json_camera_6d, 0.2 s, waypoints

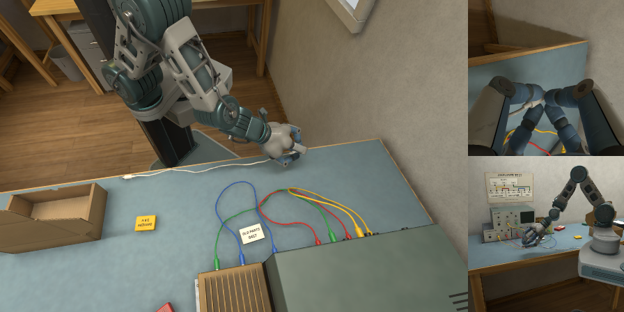R 203 -20 691, 76 25 60, 54 26 -80, 10, tips 0 -19 155, 10 0 152, 0 10 152, -18 0 155. Base. Camera 664, -1 -53 -85
{"arm": {"position": [0.203, -0.020, 0.691], "rotation": [0.353, -0.933, -0.064, 0.543, 0.261, -0.799], "gripper": 0.010, "thumb": [0.000, -0.019, 0.155], "index": [0.010, 0.000, 0.152], "middle": [0.000, 0.010, 0.152], "ring": [-0.018, 0.000, 0.155]}, "base": [0.000, 0.000, 0.000]}

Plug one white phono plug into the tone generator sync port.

{"arm": {"position": [0.240, -0.004, 0.682], "rotation": [0.432, -0.898, -0.086, 0.472, 0.306, -0.827], "gripper": 0.000, "thumb": [0.000, -0.009, 0.151], "index": [0.002, 0.000, 0.147], "middle": [0.000, 0.002, 0.148], "ring": [-0.003, -0.001, 0.147]}, "base": [0.000, 0.000, 0.000]}
